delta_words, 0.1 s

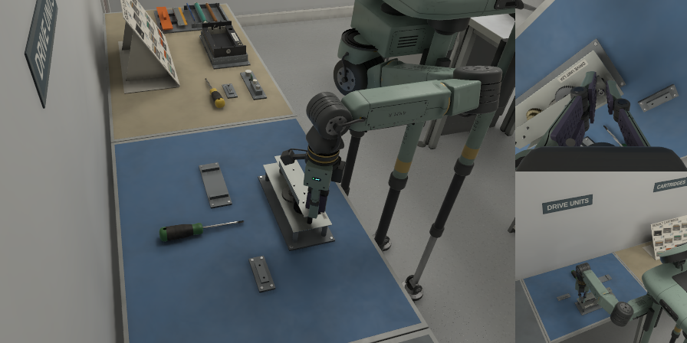R 146 711 701, 0 100 0, -32 0 -95, 13. Base. Camera 814, 2 66 76, 100 -2 0

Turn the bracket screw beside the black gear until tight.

R away 3 ccw 30 B500500500
